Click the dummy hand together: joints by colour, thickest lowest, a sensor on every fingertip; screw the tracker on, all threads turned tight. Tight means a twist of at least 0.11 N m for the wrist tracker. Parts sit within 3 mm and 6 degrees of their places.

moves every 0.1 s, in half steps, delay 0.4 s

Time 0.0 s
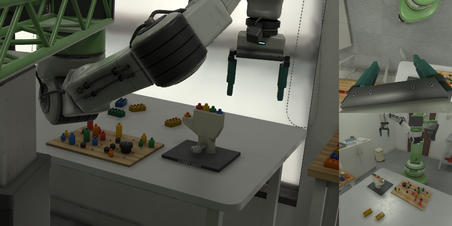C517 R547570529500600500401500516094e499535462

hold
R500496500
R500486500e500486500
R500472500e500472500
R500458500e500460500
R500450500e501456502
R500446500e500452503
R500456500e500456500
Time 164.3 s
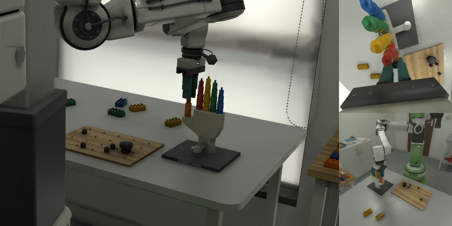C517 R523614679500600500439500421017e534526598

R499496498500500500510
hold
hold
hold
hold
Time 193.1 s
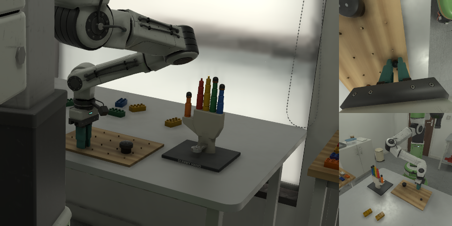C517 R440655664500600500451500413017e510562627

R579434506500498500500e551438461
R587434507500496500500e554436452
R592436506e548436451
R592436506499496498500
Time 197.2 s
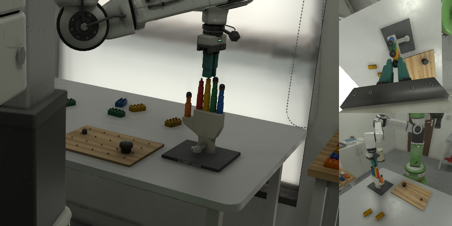C517 R537593671499600500439500420017e537518586

R500514500
R500520500
R499528498
R499528498
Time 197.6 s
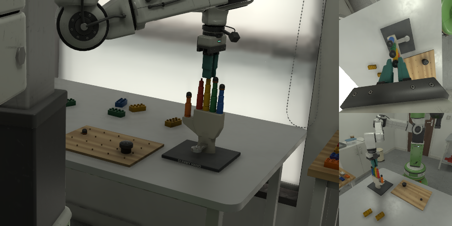C517 R537594671499600500440500420017e537518586

hold
hold
hold
R497508497e498494501
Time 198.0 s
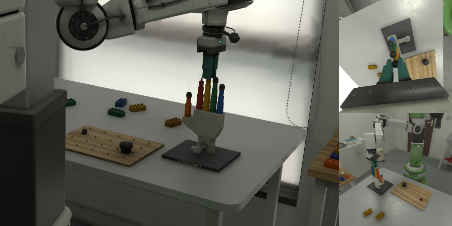C517 R537595671500600501439500420018e538519586

R497496497
R499494498
hold
hold
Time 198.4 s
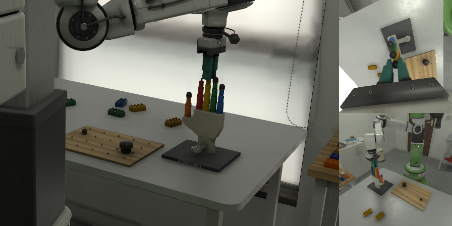C517 R537595671500600500439500420017e538519586

R500494500500500500510
hold
hold
hold
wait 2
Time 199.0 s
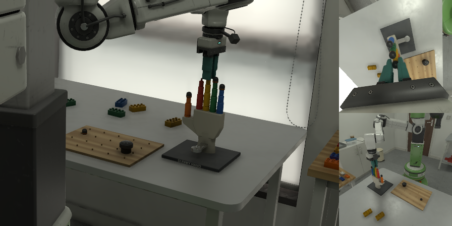C517 R537595671499600500440500420017e537518586

R500490500
R500468500
R487450503
R462440507500496500500
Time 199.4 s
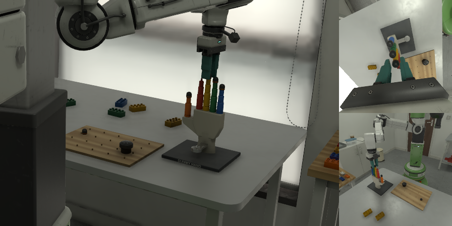C517 R537594671499600500440500420027e537518586

R433456516500492500500e484468518
R409488522500490500500e482480532
R400522526500490500500e484500541
R402544525500490500500e486516547
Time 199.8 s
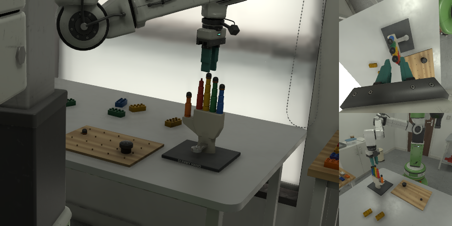C517 R534585672499600500440500420027e536513586

R406558524500490500500e486526550
R409564522500490500500e485530551
R411568520500490500500e483536552
R414568521500490500500e480540555
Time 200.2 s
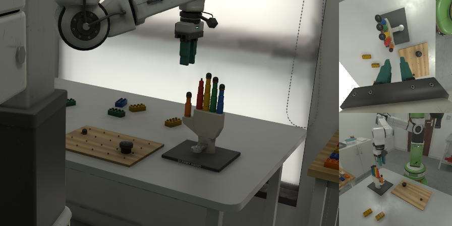C517 R514587677500600500446500416027e533512594

R412570522501490502500e474542560
R414568523501490502500e471542557
R414568521500490500500e467544558
R414568521500490500500e461546560
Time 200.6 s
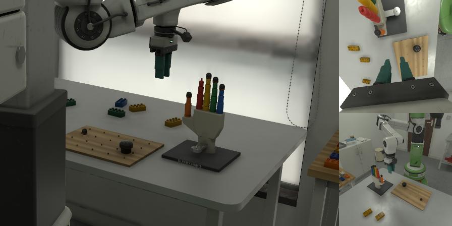C517 R496602681500600500453500412027e529519605

R412568522500490500500e457546558
R415568522500490500500e453550556
R415568522501490502500e449550554
R414568521501490502500
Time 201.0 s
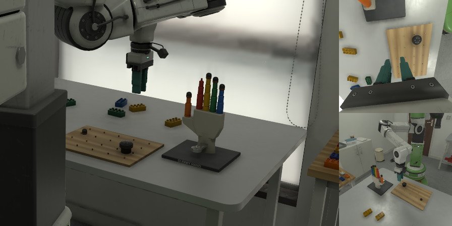C517 R477616686500600500459500409027e522529618

R414566521500490500500
R415566522500490500500
R421562520502490499500e436546539
R431556517503492500500e441538532
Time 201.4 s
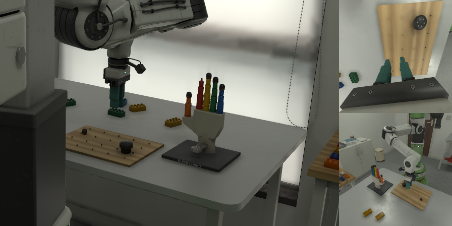C517 R459631690499600500466499406027e511539630

R444544514501494502500
R459532510500494500500
R475518507
R488508502
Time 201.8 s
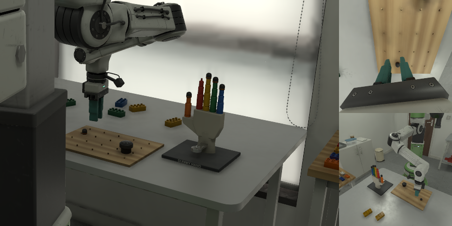C517 R443644695500600500473500404027e497549638

hold
R500498500
hold
R500500500
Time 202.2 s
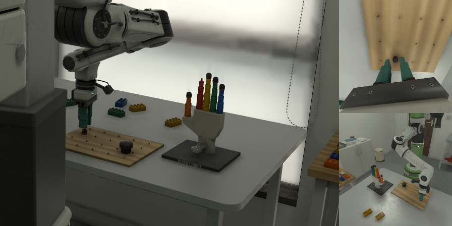C517 R437649696500600500475499403027e491553641

R501514502
R501528502
R500530500502500499500
R499522498
R500512500
hold
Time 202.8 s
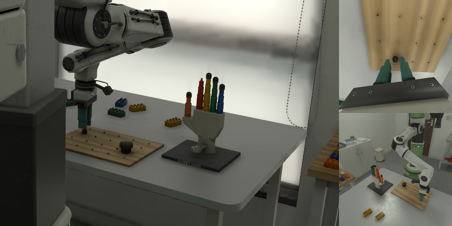C517 R437651696500600500475500403027e491556641

hold
R500500500500500500473
hold
hold
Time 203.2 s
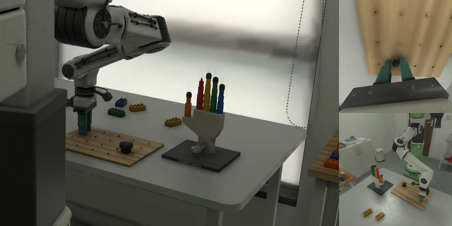C517 R437655696500600500475500403027e490558641

hold
hold
hold
hold
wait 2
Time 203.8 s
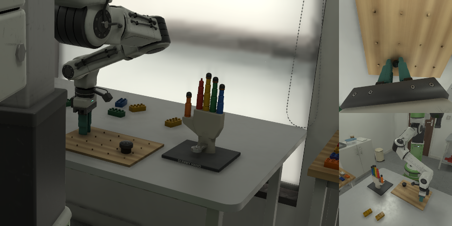C517 R437655696500600500475500403017e490558641

hold
R504478499
R510456497e522466495
R535440492e541454487
R557436485498502501500e556450478
R577434481498504501500e571446464
R586436479500504500500e570448459
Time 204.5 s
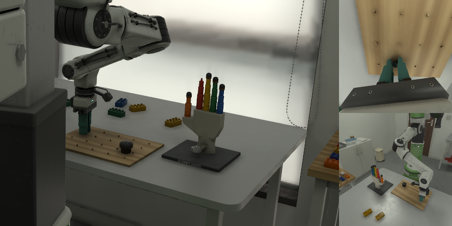C517 R437652696500600501475501403017e492555640

R591438478500504500500e567450456
R591438478
R591436478500502500500
R591436478499504498500
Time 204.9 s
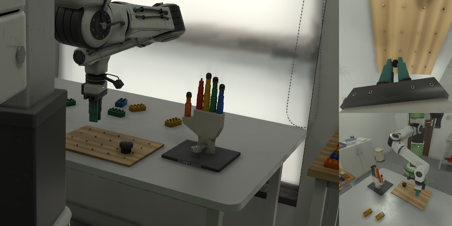C517 R450639693500600501473500404017e505544634

R589438480e547454447
R588438478498504501500e543450445
R591436478500504500500e540452442
R592438477500504500500e536460443
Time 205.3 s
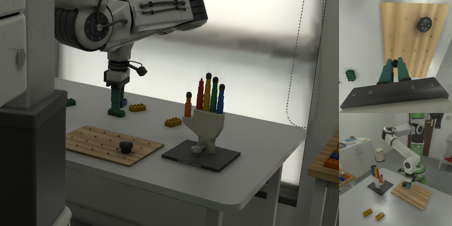C517 R469626689500600501471501404017e518535622

R591438478e532464444
R591438478499504498500e526462446
R589436480e521464450
R589438480500504500500e520468448
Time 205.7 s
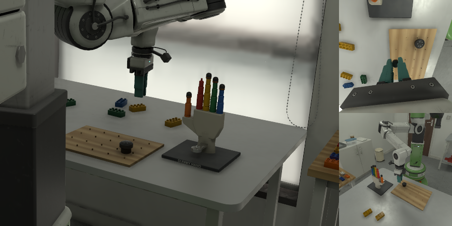C517 R488613684500600501469501405017e527525610

R591438478e517470451
R588442478500504500500e513474456
R582452480e511484466
R573466482e509490472
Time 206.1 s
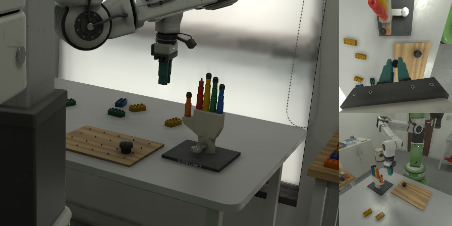C517 R507600680500600501467501406017e532517599

R556484486500502500500e506496482
R538498490
R521504494
hold
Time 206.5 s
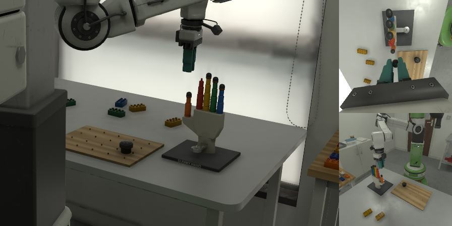C517 R525589676500600501464501407017e535514590

hold
hold
hold
R500510500497500500500
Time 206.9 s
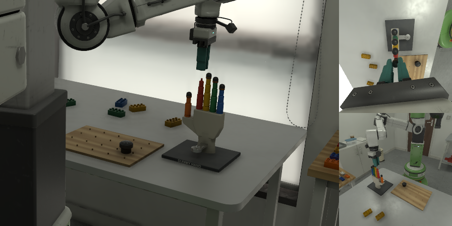C517 R532588674500600501464501407017e535514589

R500520500
R498528501
R499526498
R499520498
R500510500500502500500
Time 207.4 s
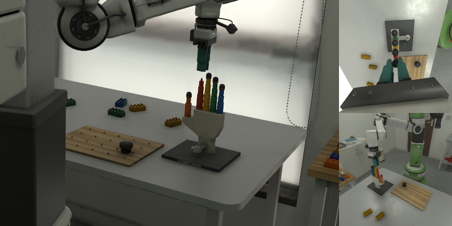C517 R532590674500600499464499407017e535515590

R500506500500516500500
R500504500500530500500e497492503
R500504500500538500500
R500504500500536500500
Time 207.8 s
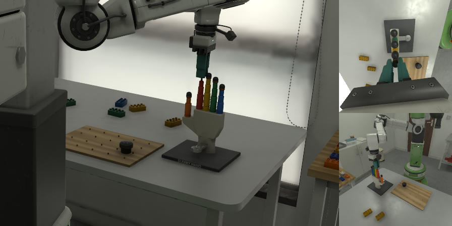C517 R532595674500600499463499407017e536518590

R500502500500522500500
hold
hold
R499502498
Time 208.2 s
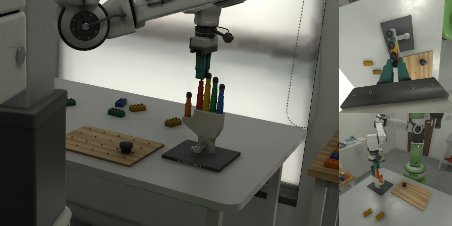C517 R532596674500600499442499418017e536517590

R499506498
R500512500
R500514500
R500522500
R499530498
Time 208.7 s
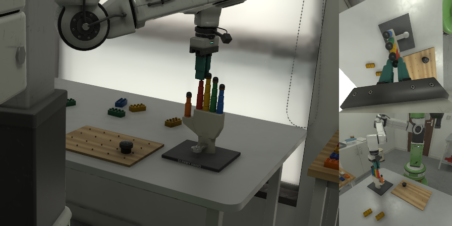C517 R532596674500600499440499420017e536517590

R499530498
hold
hold
hold
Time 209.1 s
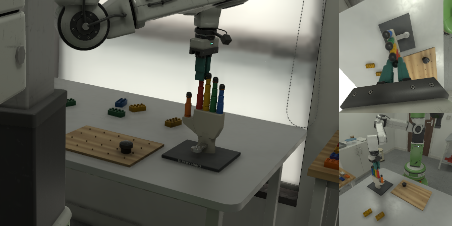C517 R532597674500600500440500420017e536518591

R499508498e498496501
R499498498
R499494498500500500500
hold
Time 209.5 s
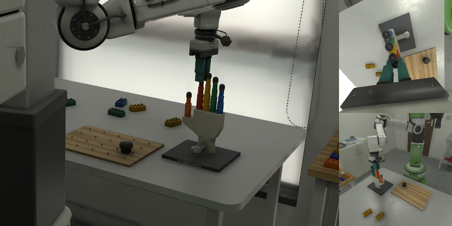C517 R532598674500600500440500420017e536519591

hold
R500496500500500500538
hold
hold
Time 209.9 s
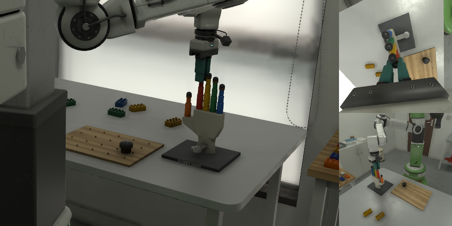C517 R532598674500600500439500420017e536518591

hold
hold
hold
hold
hold
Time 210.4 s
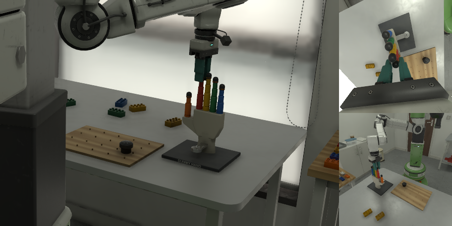C517 R532597674500600500439500420031e536517591

R499496498
R499480498
R496462498
R471456493500502500500
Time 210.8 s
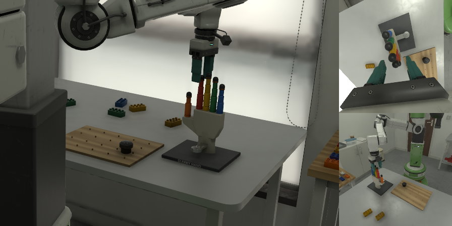C517 R532597674500600500439500420055e536517591

R443464484500504500500e491462492
R420490477500506500500e498484491
R410520475500506500500e508518494
R414550477498506501500
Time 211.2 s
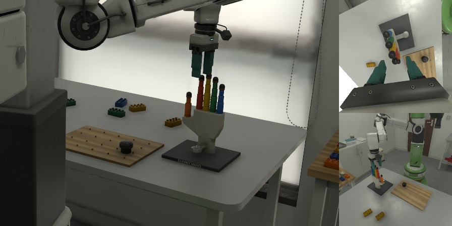C517 R529591673500600500439500421055e535514589

R422566480498508501500
R431578481500508500500
R437584482500506500500e502540522
R438586483501506502500e499544527
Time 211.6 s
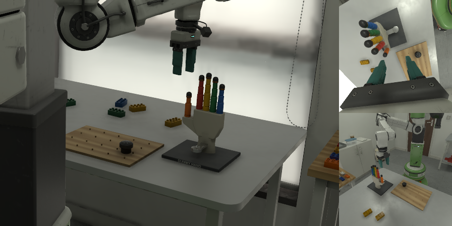C517 R512594668500600500436500423055e536515588

R438586483501506502500e497548528
R438586483500506500500
R438584483500508500500
R441584484500508500500
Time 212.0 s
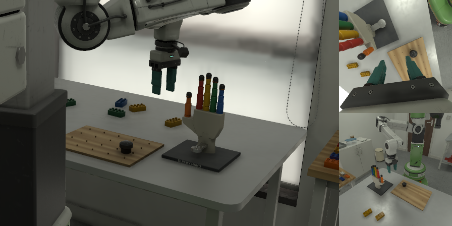C517 R498611665500600500432500427055e536523593

R443582484500506500500
R447572486500504500500
R456560487501504502500e486548521
R470546491501504502500e487534518
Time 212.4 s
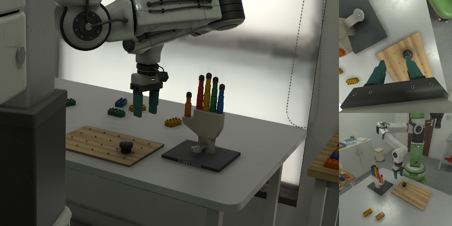C517 R485629661500600499428500431055e534536600

R478532495
R487516497500502500500
hold
hold
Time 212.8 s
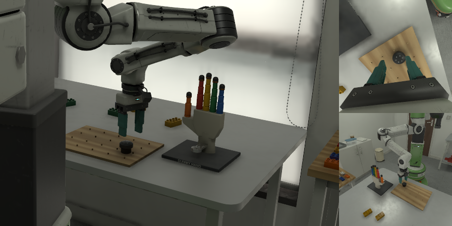C517 R476643659500600499426499433055e532546605

hold
R502518499502500499500
R502536499
R500538500
R500528500
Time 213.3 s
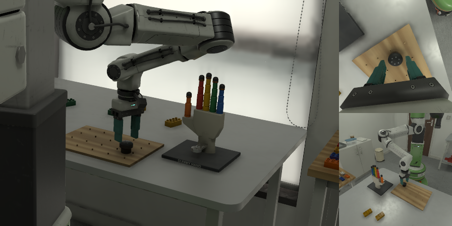C517 R474645658500600499425499434055e531548606

R500516500
hold
hold
R499498498500500500460
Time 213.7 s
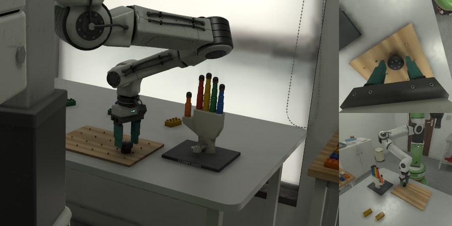C517 R475651658500600500425500434055e530553606

R500498500500500500460
R502498499500500500460
R502500499
R500500500500500500460
R500500500500500500460
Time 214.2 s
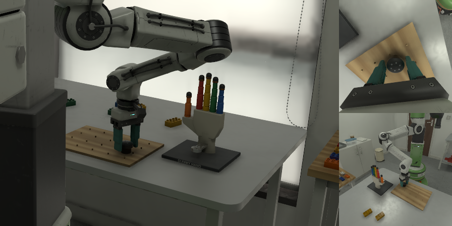C517 R474652658500600500425500434055e530554606

R500500500500500500490
R499500498500500500490
R499500498500500500490
hold
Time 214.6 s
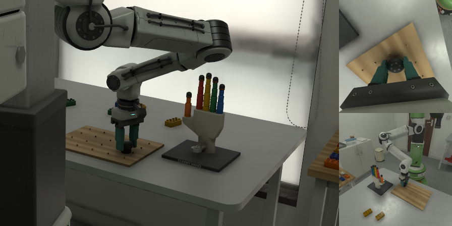C517 R475652658500600500425500434042e530554606

R500500500
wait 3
R503480500
R510460500
R529440497500502500500e518450481
R550432495500504500500e523440468
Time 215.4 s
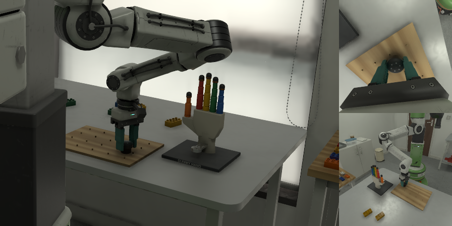C517 R475652658500600500425500434042e530554606

R569428493500506500500e529434453
R578428491500506500500e527434445
R581428492500506500500e525432442
R581430492500506500500e519436444
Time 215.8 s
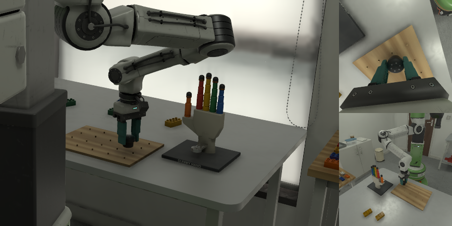C517 R479643658500600500425500434042e533545602

R581432492500506500500e513440446
R583428492500506500500
R583428492
R583430492500506500500
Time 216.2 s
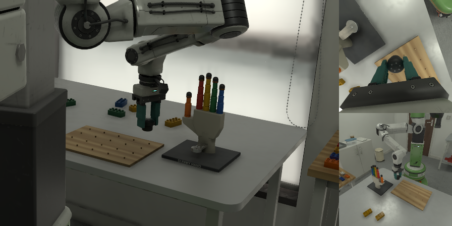C517 R495628656500600501422500438042e539531590

R583432492499506498500
R583444492499506498500e500466464
R569490493500506500500e502492478
R553540493500506500500
